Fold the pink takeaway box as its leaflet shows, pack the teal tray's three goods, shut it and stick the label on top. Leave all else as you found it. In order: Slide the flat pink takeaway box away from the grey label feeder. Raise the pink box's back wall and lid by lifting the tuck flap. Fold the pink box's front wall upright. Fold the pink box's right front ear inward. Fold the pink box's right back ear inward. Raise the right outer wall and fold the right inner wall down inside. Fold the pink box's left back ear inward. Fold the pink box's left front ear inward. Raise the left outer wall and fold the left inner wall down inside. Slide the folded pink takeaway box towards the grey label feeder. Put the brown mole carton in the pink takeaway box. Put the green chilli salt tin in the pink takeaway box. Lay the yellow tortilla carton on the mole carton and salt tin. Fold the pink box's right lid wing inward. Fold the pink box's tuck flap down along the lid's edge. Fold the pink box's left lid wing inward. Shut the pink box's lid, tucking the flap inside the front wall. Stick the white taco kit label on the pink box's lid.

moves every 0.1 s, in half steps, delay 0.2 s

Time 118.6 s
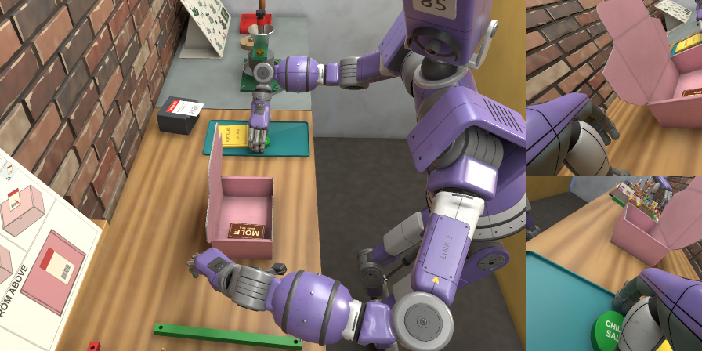C543 R498739546500600500479500402070t515504624i521589625m504589626r488589621e571682558 L470716395479595522565531430042t515482624i521425625m504425625r488425621e563673343

Rt500504500i500495500m500495500r500495500
Rt500504500i500495500m500495500r500495500
Rt500504500i500495500m500495500r500495500
Rt500504500i500495500m500494500r500495500
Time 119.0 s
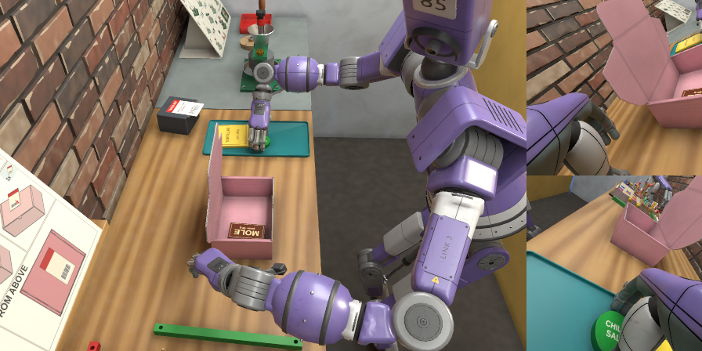C543 R498739546500600500479500402057t515510624i521582625m504582626r488582621e571682558 L470716395479595522565531430042t515482624i521425625m504425625r488425621e563673343

Rt500504500i500495500m500494500r500495500
Rt500499500i500495500m500500499r500495500
Rt500501500i500499500m500499499r500495500
Rt500507499i500498499m500498499
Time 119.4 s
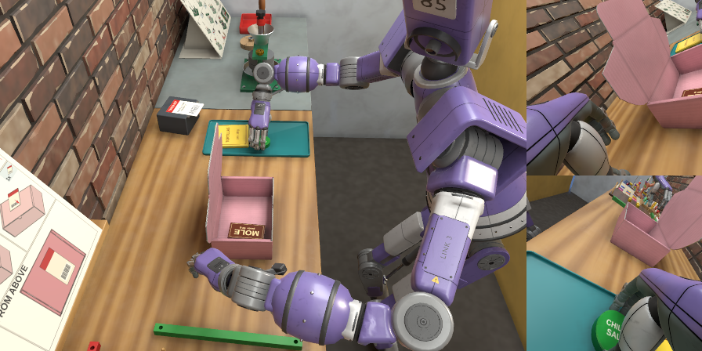C543 R498739546500600500479500402052t515511625i521577626m504579626r488575621e571682558 L470716395479595522565531430042t515482624i521425625m504425625r488425621e563673343

Rt501512499i500496499m500496499
Rt501513499i500494499m500495499
hold
Rt500512499i500493499m501494499r500499500
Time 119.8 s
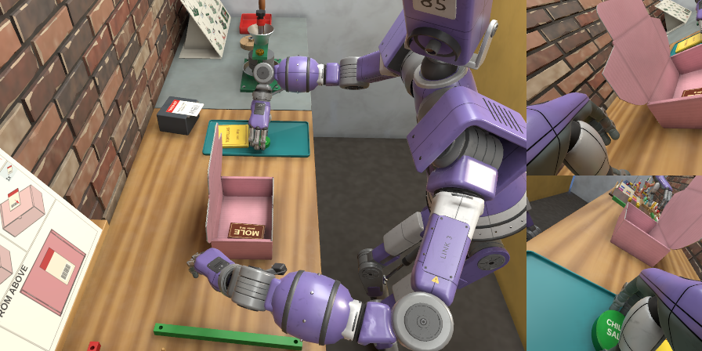C543 R498739546500600500479500402050t515513624i521577625m504579625r488572621e571682558 L470716395479595522565531430042t515482624i521425625m504425625r488425621e563673343

hold
hold
R502488499
R501474497
R498448489
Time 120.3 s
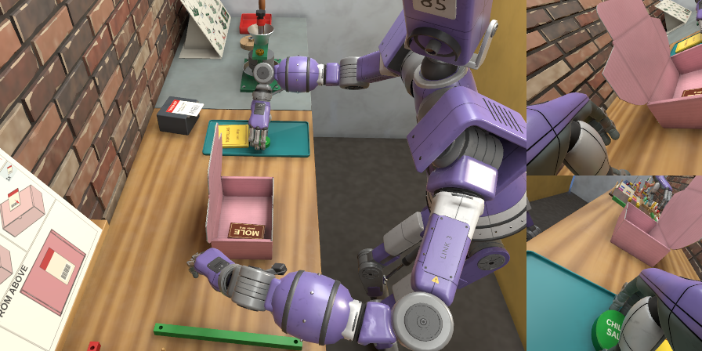C543 R498738546500600500479500402050t515513624i521576625m504578625r488572621e571682558 L470716395479595522565531430042t515482624i521425625m504425625r488425621e563673343

R494428475
R488424442
R481430406
R478440385
